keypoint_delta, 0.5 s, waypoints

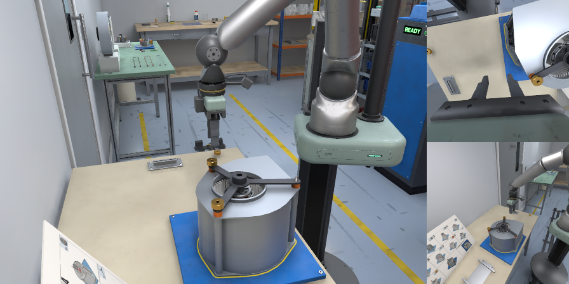R -8 372 832, 0 100 -1, 17 0 -99, 42. Base. Camera 586, -1 42 91, 100 2 0

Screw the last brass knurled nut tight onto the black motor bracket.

R506562625468499486532500518 B500500500
